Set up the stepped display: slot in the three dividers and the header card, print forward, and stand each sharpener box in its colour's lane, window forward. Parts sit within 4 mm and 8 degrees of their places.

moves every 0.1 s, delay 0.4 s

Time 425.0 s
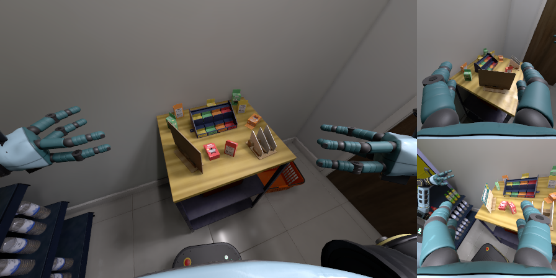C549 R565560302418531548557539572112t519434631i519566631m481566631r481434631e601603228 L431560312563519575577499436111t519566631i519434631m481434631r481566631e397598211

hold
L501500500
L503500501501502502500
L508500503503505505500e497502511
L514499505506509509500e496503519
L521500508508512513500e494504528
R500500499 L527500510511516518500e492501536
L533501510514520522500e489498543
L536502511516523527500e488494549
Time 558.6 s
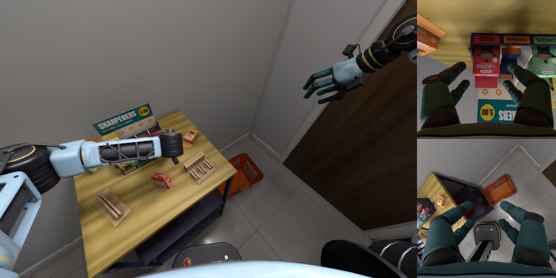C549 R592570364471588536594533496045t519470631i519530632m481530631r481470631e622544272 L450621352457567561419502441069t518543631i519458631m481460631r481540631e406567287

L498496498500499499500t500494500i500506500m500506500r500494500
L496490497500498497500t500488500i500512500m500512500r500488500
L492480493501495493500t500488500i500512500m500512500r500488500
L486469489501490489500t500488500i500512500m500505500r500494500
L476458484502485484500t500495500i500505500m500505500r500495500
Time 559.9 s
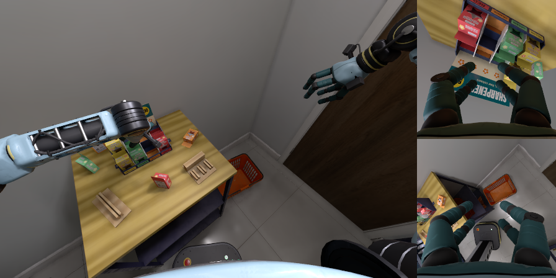C549 R592569364471588536594533496045t519470631i519530632m481530631r481470631e622544272 L431595342465580549451529418035t518526631i519474631m481475631r481525631e387557272

L424491507498468480500
L427503516497468482500
L433514523497468483500
L442527528496469485500
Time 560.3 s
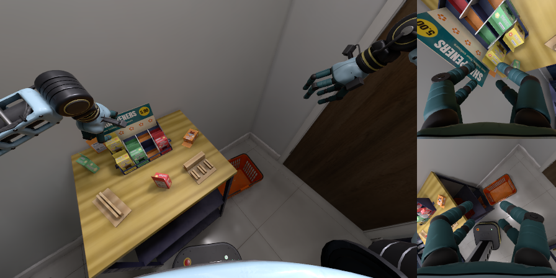C549 R592570364471588536594533496045t519470631i519530632m481530631r481470631e622544272 L411587338471588539485536408034t518525631i519475631m481475631r481525631e380553260

L453537529496469486500
L466543526496472489500
L477544520497475491500
L486538513498481494500
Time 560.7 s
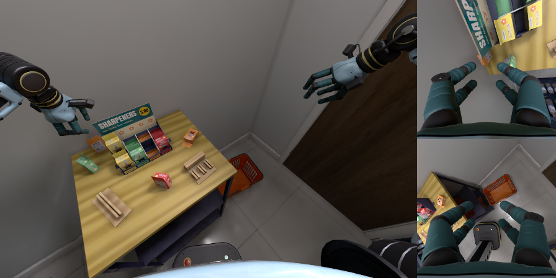C549 R592570364471588536594533496045t519470631i519530632m481530631r481470631e622544272 L387588344480594526527531409034t518525631i519475631m481475631r481526631e378553256

L493531507498486496500
L498521503499491498500
L500513501499495499500
hold
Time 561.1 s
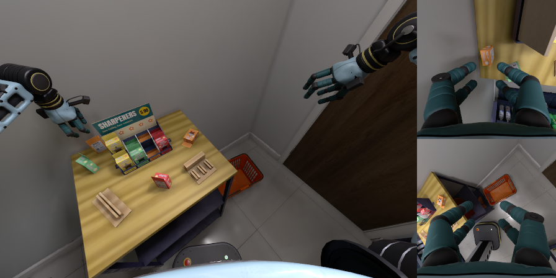C549 R592570364471588536594533496045t519470631i519530632m481530631r481470631e623544271 L375603352487598515560520423034t518525631i519475631m481474631r481526631e384557267

L500502499500499500500
hold
hold
hold
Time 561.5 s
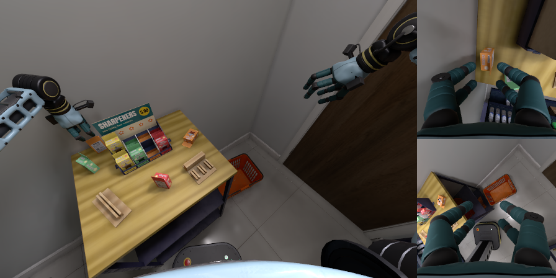C549 R592570363471588536594533496045t519470631i519530632m481530631r481470631e623544272 L375609353488598513567518427034t518525631i519475631m481474631r481526631e386559269

hold
hold
L501499499
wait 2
L501503498t500495500i500505500m500505500r500495500
L501507498
L501514498t500495500i500505500e501503501
L501519498t500495500i500505500m500505500r500495500e501503501
L501522498t500495500i500505500
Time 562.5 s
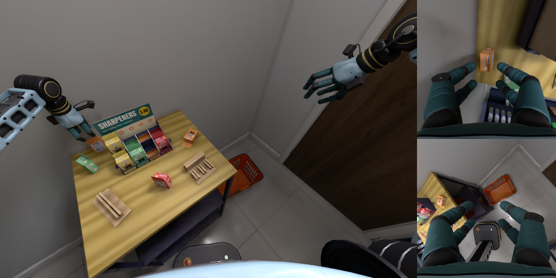C549 R592570364471588536594533496045t519470631i519530632m481530631r481470631e622544272 L375609353488598513567518428034t518525631i519475631m481475631r481526631e386559269

L501521498t500495500i500505500m500504500r500496500
L501517499t500495500i500505500m500504500r500496500
L500511499t500495500i500505500m500504500r500496500
L500506499t500495500i500505500m500504500r500496500
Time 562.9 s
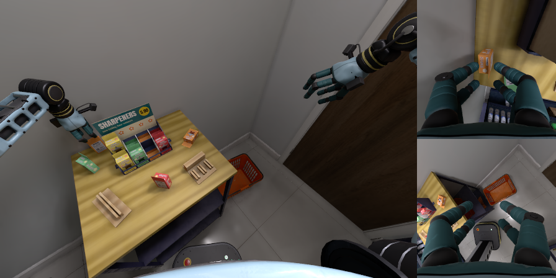C549 R592570364471588536594533496045t519470631i519530632m481530631r481470631e622544272 L375614353488598513567518428020t518518631i519481631m481481631r481520631e386560269

Lt500495500i500505500m500504500r500496500
Lt500495500i500505500m500504500r500496500
Lt500495500i500505500m500504500r500496500
Lt500496500i500505500m500504500r500496500
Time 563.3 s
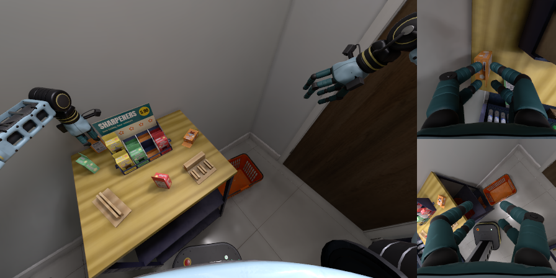C549 R592570364471588536594533496045t519470631i519530632m481530631r481470631e623544272 L375619353488598513567518428008t518512631i519487631m481485631r481515631e386562269

Lt501500500i500499500m500504500r500496500
Lt500501499i500499499m500505500r500496500
Lm500499500r500496500
L500498499t500495499i500506498m500503499r500497499
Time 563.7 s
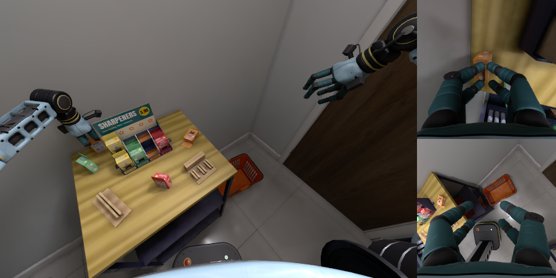C549 R592570364471588536594533496045t519470631i519530632m481530631r481470631e622544272 L375620353488598513567518428000t518507631i519491631m481489631r481511631e386562269

L500495499t500495499i500507498m500504498r500497498
L500487499500501500500
L500477499500502500500
L501466499499507500500
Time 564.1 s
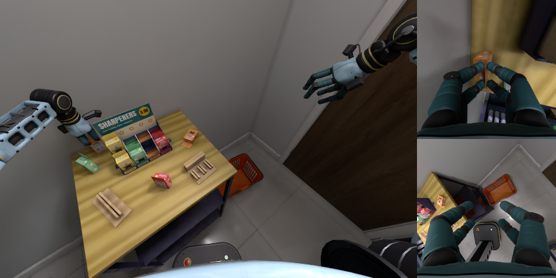C549 R592570364471588536594533496045t519470631i519530632m481530631r481470631e622544272 L375620353488598513567518428001t518507631i519490631m481491631r481507631e386562269

L503457499498513501500m500503499
L505452500497521502500
L507451501496527502500
L510452502495532503500
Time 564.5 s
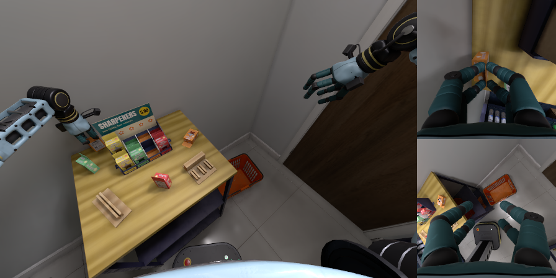C549 R592570364471588536594533496045t519470631i519530632m481530631r481470631e623544272 L375616353488598513566518427000t519506631i519491631m481492631r481507631e386561269

L512455503495536503500
L515457503495538503500
L517458504495538503500
L520458504494539503500e514478515
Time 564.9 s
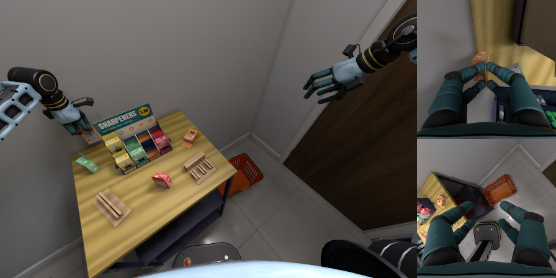C549 R592570364471588536594533496045t519470631i519530632m481530631r481470631e623544272 L377600353489599512547516413000t519506631i519491631m481492631r481508631e387555271

L522459505494539503500
L525461505495540503500
L528463505495540502500
L531466504496540502500
